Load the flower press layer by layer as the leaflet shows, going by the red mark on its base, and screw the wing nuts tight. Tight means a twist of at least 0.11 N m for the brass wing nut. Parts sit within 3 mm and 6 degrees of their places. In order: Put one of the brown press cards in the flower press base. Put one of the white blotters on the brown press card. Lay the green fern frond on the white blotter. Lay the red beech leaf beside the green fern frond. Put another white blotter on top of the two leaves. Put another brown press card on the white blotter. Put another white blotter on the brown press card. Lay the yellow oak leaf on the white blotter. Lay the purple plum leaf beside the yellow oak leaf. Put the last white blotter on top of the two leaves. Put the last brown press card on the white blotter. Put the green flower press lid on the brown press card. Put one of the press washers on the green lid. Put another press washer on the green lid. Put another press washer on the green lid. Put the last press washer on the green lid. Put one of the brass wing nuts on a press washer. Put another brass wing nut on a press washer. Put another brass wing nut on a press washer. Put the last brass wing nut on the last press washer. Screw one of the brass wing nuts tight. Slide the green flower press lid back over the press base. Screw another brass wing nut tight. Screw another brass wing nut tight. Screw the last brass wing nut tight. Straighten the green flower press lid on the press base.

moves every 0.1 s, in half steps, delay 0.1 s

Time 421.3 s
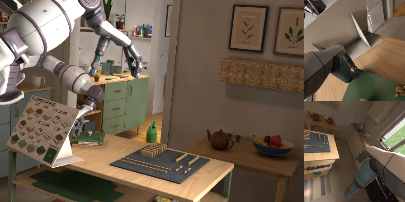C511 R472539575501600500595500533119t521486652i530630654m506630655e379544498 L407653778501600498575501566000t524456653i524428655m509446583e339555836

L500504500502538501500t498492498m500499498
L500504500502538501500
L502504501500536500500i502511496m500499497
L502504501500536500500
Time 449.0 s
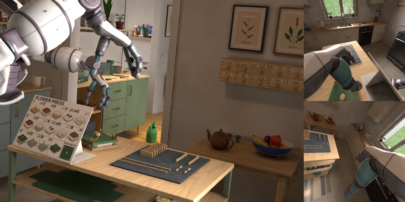C511 R473539575500600500595500533119t521486652i530630654m506630655e379544498 L432605769476588458414500551079t521492653i530392654m506392654e315550835

hold
hold
hold
hold
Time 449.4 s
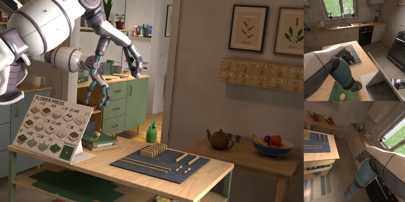C511 R472539575501600500595500533119t521486652i530630654m506630655e379544498 L431605769476588459414501551079t521492653i530392654m506392654e315550835

hold
hold
hold
hold
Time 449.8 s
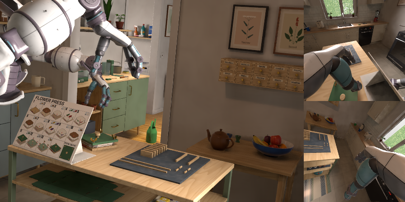C511 R473539575500600500595500533119t521486652i530630654m506630655e379544498 L431605769476588459414501551079t521492653i530392654m506392654e315550836

done
